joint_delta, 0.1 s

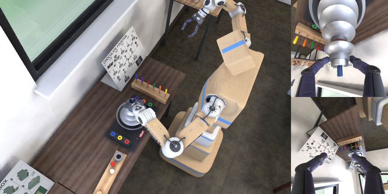R joints 94 70 -57 110 -83 24 -9, 400 -300 376, 32 55 -77, -86 50 0, 65, tips 0 -41 146, 0 40 147. L joints 87 76 -74 104 -58 14 -12, 466 352 301, 50 -50 -71, 71 70 0, 49, tips 0 33 146, 0 -33 147. Torso joints 542. Base. Camera 104 993 1647, 20 -46 -87, -88 -48 5

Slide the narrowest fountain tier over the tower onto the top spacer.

R500500500500500500500501t500500500i500500500 L496500499500505498499485t500493499i500509498 B500500500
